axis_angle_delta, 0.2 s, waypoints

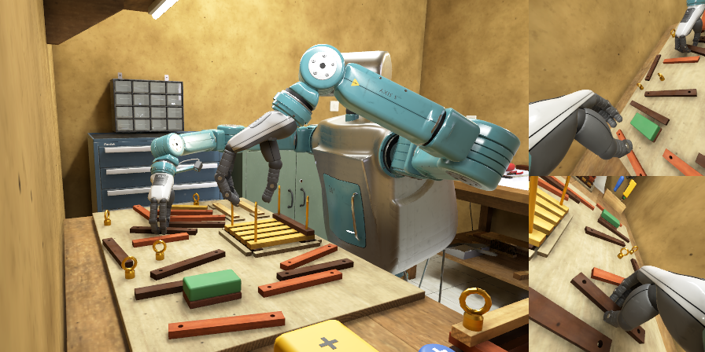R 683 -23 30, 0 0 -100, 41 91 0, 17, tips 15 30 125, 21 61 125, 4 62 126. L 587 380 198, 0 0 -100, -97 24 0, 36, tips 15 -21 124, 21 -72 125, 4 -72 125. Base. Camera 788 960 338, -35 -92 -18, -93 36 1

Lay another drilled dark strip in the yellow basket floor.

right position: 0.0 0.1 2.1; rotation: 0.00 0.00 -1.00 2.0; gripper: 0.2; thumb: 0.1 1.7 -0.5; index: 0.0 -0.8 -0.3; middle: 0.0 -0.6 -0.2
left position: 0.0 0.0 0.0; thumb: 0.0 0.0 0.0; index: 0.0 0.0 0.0; middle: 0.0 0.0 0.0
base: 0.0 0.0 0.0
